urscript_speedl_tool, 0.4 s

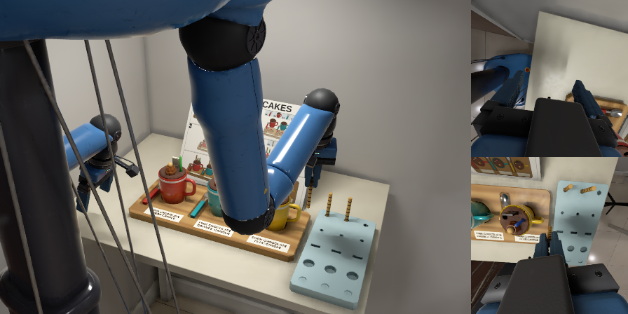R 208 650 992, 3 99 14, 99 -1 -12, 8. L -357 741 1029, -27 96 10, 34 0 94, 94. Base. Camera 843, 1 51 86, 100 -3 0

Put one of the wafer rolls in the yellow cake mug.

speedl(in_tool([-0.021, -0.214, -0.049, 0.00, 0.00, 0.00]), a=5) # right
rq_move(231) # right
speedl(in_tool([0.000, 0.000, 0.000, 0.00, 0.00, 0.00]), a=5) # left
rq_move(1) # left
set_base([0.000, 0.000, 0.000])
